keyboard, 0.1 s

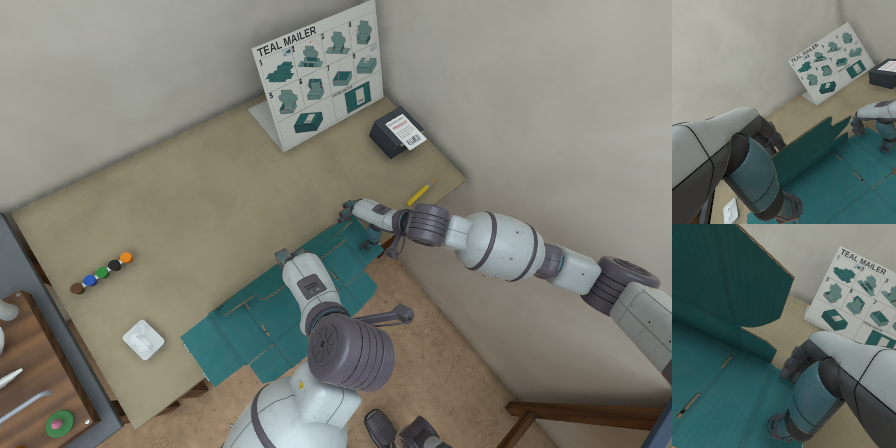R 205 925 395, -15 99 -8, -63 -3 78, 62, tips 21 17 153, 30 99 155, 6 101 154. L 59 684 173, 2 99 10, 53 8 -84, 75, tips 22 -11 153, 29 -106 155, 6 -105 155. Base. Camera 950, 15 90 41, 99 -16 0

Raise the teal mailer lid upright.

R> z8 L> d11 f10 s16 e2 l1 x1
